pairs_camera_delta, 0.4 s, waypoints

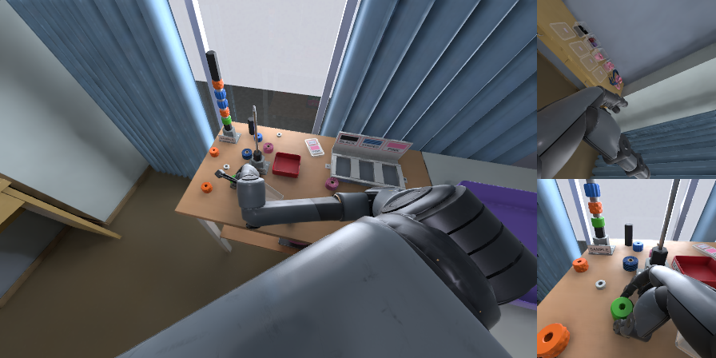R -119 4 671, -54 30 78, 41 -72 56, 20, tips 16 20 123, 26 70 125, 6 44 73, -13 40 65. L -564 150 41, -2 -82 57, 93 -22 -28, 96, tips 17 13 122, 29 -106 124, 6 -107 125, -18 -107 121. Base. Head -27 56. Camera 579, 0 -56 -83

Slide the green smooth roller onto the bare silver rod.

R: position x=-1 y=-21 z=-30 grip=-14 thumb thumb_x=+1 thumb_y=+11 thumb_z=-2 index index_x=-1 index_y=-9 index_z=-2 middle middle_x=+0 middle_y=+0 middle_z=-5 ring ring_x=+0 ring_y=+0 ring_z=-5 | L: position x=+0 y=-1 z=+0 | base forward=+0 left=+0 turn_left=+0.0 | head pan=+0.2 tilt=+0.0
